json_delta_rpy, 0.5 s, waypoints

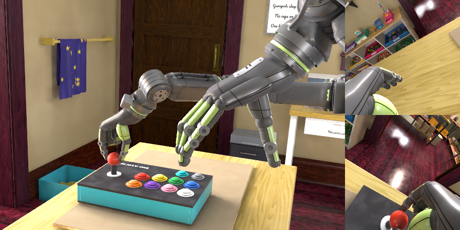R 681 -196 115, 0 1 -100, 94 -35 -1, 15, tips 14 26 124, 16 68 125, 7 44 64, -10 41 57, -22 41 51. L 423 267 293, 0 0 -100, -100 0 0, 96, tips 15 12 123, 21 -106 124, 4 -106 125, -13 -107 122, -28 -104 102. Base. Camera 468 773 461, 6 -97 -23, -100 -8 5

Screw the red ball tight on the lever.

{"right": {"position": {"x": -0.5, "y": 0.2, "z": -1.1}, "rotation": {"roll": -0.2, "pitch": 0.1, "yaw": -22.2}, "grip": 0.00, "thumb": {"thumb_x": 5.0, "thumb_y": 25.0, "thumb_z": -8.0}, "index": {"index_x": 2.9, "index_y": -25.4, "index_z": -8.6}, "middle": {"middle_x": 0.0, "middle_y": 1.0, "middle_z": -1.0}, "ring": {"ring_x": -1.0, "ring_y": 1.0, "ring_z": -1.0}, "little": {"little_x": 0.0, "little_y": 1.0, "little_z": -1.0}}, "left": {"position": {"x": 0.3, "y": -0.1, "z": -0.1}}}
